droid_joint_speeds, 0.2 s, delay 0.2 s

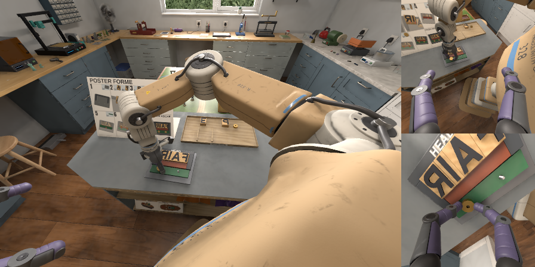R joints 95 7 -110 83 -71 5 -8, 406 -114 36, 1 0 -100, -100 9 0, 20, tips 0 -19 146, 0 18 146. L joints 95 51 -44 145 -64 23 -135, 262 88 346, 12 -77 -63, -95 -28 16, 126, tips 0 75 146, 0 -74 147. Torso joints 520. Base. Head -42 47. Camera 80 -52 550, 51 -46 -73, -67 -74 0

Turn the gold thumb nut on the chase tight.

[-0.02, 0.01, 0.10, 0.00, -0.11, -0.05, 1.95, 0.96, 0.000, 0.000, 0.000, 0.000, 0.000, 0.000, 0.06, -0.01, 0.01, -0.03, 0.00, 0.05, 0.02, 0.00, 0.000, 0.000, 0.000, 0.000, 0.000, 0.000, -0.016, 0.000, 0.000, 0.00, 0.00, 0.00]
